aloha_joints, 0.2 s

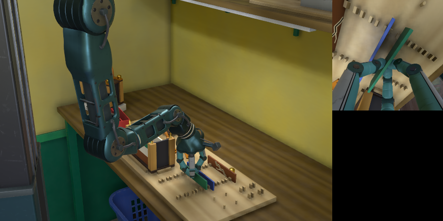R joints -40 0 93 -18 -53 -154, 388 223 57, 6 2 -100, -94 -34 -7, 0, tips 0 -13 152, 5 3 152, -6 3 151. Torso joints 789. Base. Camera 69 -985 813, 18 90 -39, 98 -19 -1
[-0.707, 0.000, 1.630, -0.312, -0.924, -2.686, 0.00, 0.000, -0.013, 0.152, 0.005, 0.003, 0.152, -0.006, 0.003, 0.151, 0.789, 0.000, 0.000, 0.000]

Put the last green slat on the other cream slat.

[-0.706, 0.002, 1.792, -0.280, -1.080, -2.743, 0.23, 0.000, 0.015, 0.133, -0.027, -0.015, 0.121, 0.026, -0.015, 0.121, 0.789, 0.000, 0.000, 0.000]
